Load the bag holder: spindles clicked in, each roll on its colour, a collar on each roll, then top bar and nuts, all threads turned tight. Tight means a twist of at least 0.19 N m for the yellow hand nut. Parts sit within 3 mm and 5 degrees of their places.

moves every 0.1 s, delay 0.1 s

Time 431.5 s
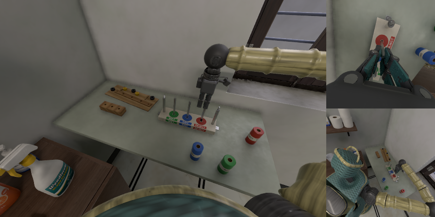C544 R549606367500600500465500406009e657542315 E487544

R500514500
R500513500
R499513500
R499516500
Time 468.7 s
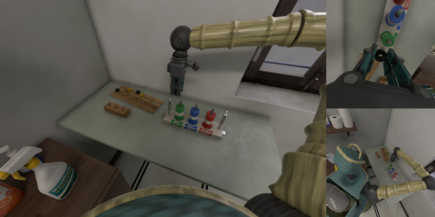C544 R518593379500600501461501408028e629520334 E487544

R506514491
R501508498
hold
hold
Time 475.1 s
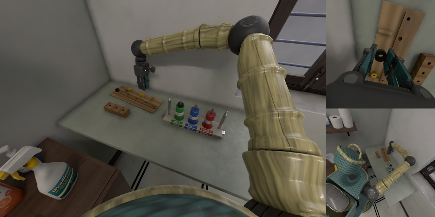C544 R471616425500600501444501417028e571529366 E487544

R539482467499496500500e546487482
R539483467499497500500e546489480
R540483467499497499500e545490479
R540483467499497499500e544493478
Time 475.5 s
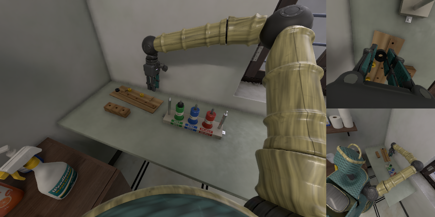C544 R487608411499600501449501414028e592522357 E487544

R539483467499497499500e544495476
R539484467499497499500e544497475
R540484467499497500500
R540485466499496500500
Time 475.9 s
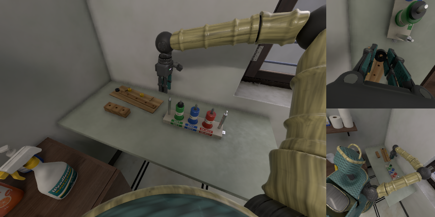C544 R504601396500600501453501412028e612520347 E487544

R540486466499496499500e543505471
R540487466499497499500e542509470
R540489467499497499500e542512469
R541493466499497499500e541516468
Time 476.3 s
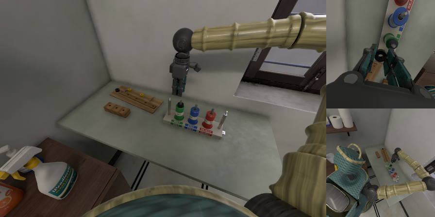C544 R524594380499600501458501409028e636523330 E487544

R540497467499497499500e540520468
R533504472499497499500
R522512482
R510513491499499499500
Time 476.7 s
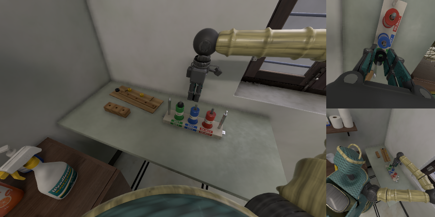C544 R538594368499600501462501408028e648530320 E487544

hold
R500501499
hold
hold
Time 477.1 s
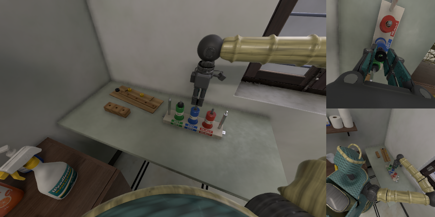C544 R541597366500600500463500407028e651532318 E487544

R499507501
R499513501
R499518500
R499520499
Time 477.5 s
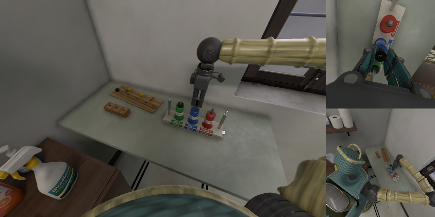C544 R541600366500600500463500407028e651533319 E487544

R500518500
R500514500
R499508500
hold
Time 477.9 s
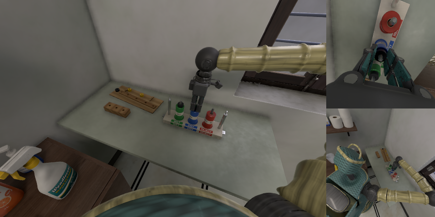C544 R541608366500600500463500407028e650535320 E487544

hold
R500501500500500500515
hold
hold
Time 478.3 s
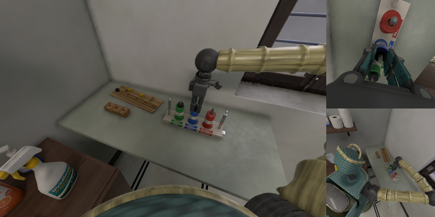C544 R541608366500600500463500407030e650535320 E487544

R499500499
R499493499e501502500
R498481500
R493470504500501500500
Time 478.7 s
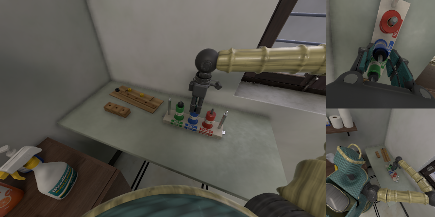C544 R541607366500600500463500407044e651535320 E487544

R482463510
R469467517500501500500
R460479524500502500500e462474527
R456491527500502500500e457479532
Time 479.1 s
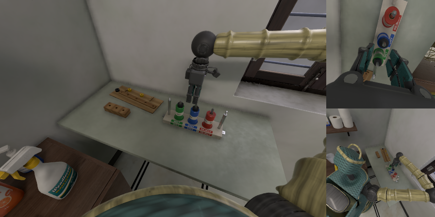C544 R531593371500600500461500408044e639523327 E487544

R454499528500502500500e455482532
R454505528e454486531
R453509528501502501500e454491530
R454511528501502501500e454494528
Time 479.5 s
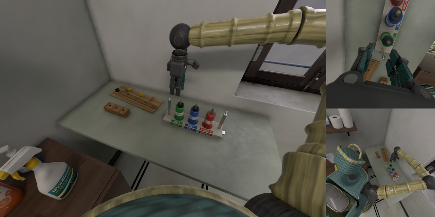C544 R514592382501600500459500409044e624518337 E487544

R455513528e454498527
R455514528500502501500e454501526
R455515527e454503525
R455515527501502500500e454505523
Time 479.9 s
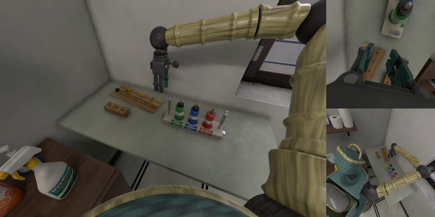C544 R495597394500600499456499410044e603516349 E487544

R456515527e453507521
R455515528501502501500e453509519
R455514528501502501500e453511518
R456514528e453513516
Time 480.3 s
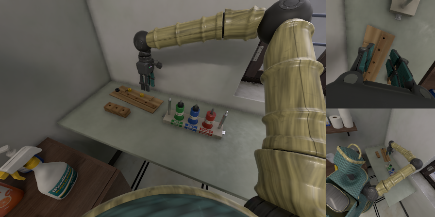C544 R473604408500600499453499411044e577520361 E487544

R456515527501502500500e451515515
R455516527e451517513
R455515528501502501500e451518511
R456515528e450520509
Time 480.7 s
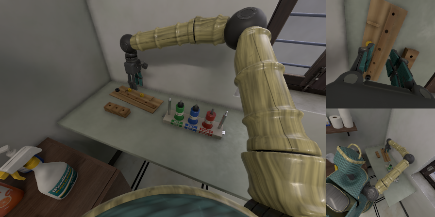C544 R456610418501600499452500412044e560526366 E487544

R457515528501502501500e449522507
R456516528e448524504
R456516528502502500500e445527502
R456517527502502500500e443530499
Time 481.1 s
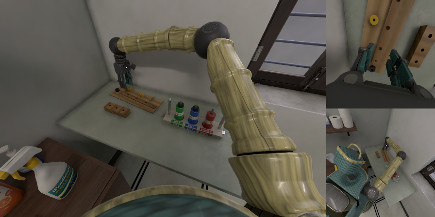C544 R437616430500600499450499414044e537535369 E487544

R458518526501502500500e441534496
R464517523
R474515517
R486510510
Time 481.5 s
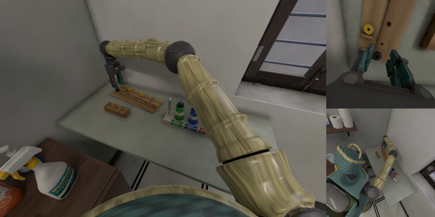C544 R420623441500600499448499415044e512550367 E487544

R496505505
hold
hold
hold
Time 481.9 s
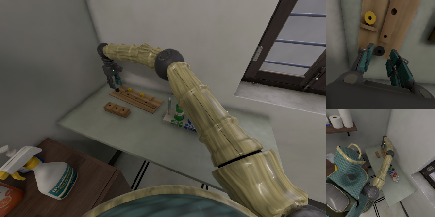C544 R416626444500600500448500415044e506554366 E487544

hold
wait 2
R500500501
hold
R500500500
